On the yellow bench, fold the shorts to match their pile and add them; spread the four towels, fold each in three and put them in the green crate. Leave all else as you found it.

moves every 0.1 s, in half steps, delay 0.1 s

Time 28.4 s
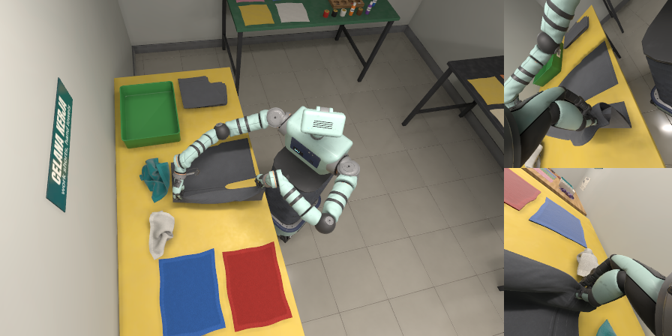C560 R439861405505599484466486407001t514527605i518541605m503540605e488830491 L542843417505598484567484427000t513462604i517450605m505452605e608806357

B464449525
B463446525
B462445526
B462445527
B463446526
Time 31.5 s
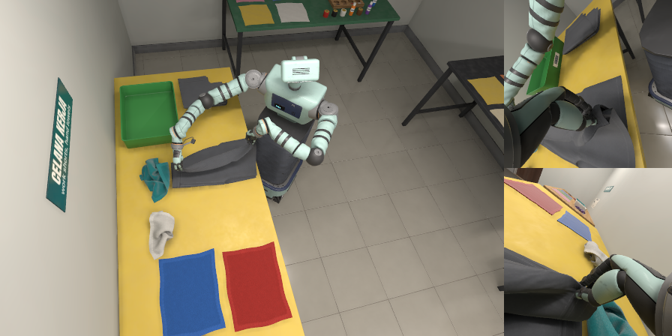C560 R434862446510597478482480404001t514527605i518542605m503539605e461833545 L530847484511596475579476443000t513462604i518450605m505452605e603805442

R495502507485514496500 L489530528479508497500
R497504509485514494500 L490530526479508495500
R495506509485514494500 L490530524479506495500
R493508509485512494500 L492532524479506495500
R495508509487512492500 L494534523481506495500
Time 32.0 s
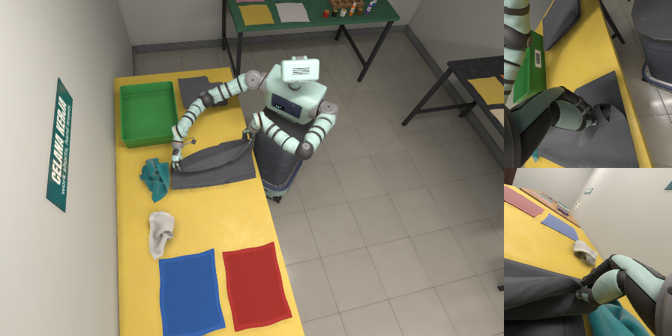C560 R431864447511592463468468411000t514528605i518542605m503540605e461838552 L525856491513589455574461445000t513462604i517450605m505452605e590803449

R497508509488512492500 L493536521483504495500
R498508511487510492500 L495538519483504493500
R496510511486510490500 L497538517483504493500
R496510511488510490500 L497538517485504494500
R497510509488510492500 L498538514485504494500
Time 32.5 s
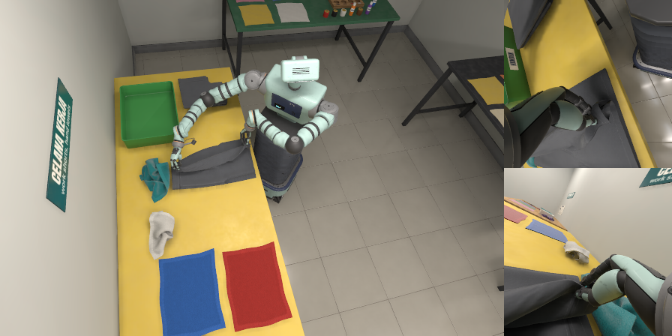C560 R429868449514586451456461419000t514528605i518542605m503540605e462844557 L523867496517578440568447450000t514462604i517450605m505452605e579805457

R499508508491510493500 L500530510487504494500
R501506506493506495500 L501520506491502495500
L503508504496502499500
R502496502498502500500 L504500501
hold
